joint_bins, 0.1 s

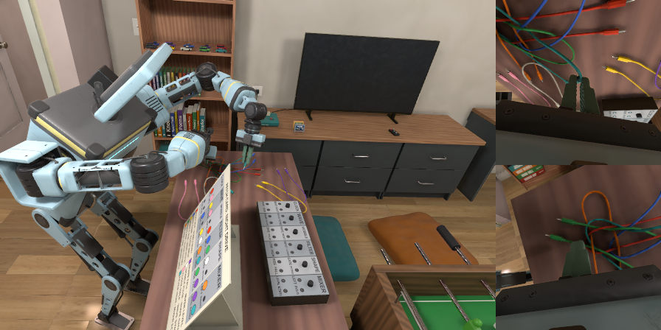R joints 131 -9 -99 86 -73 46 -11, 376 251 48, -13 56 -82, 98 21 -2, 0. L joints -24 136 50 88 134 -69 113, 560 253 96, -3 -34 -94, 100 -8 0, 7. Torso joints 345. Base. Camera 844 -774 781, -22 80 -55, 95 30 7

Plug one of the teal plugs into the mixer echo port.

126 124 127 122 128 130 126 1 128 128 128 128 128 128 128 0 128 128 128 128
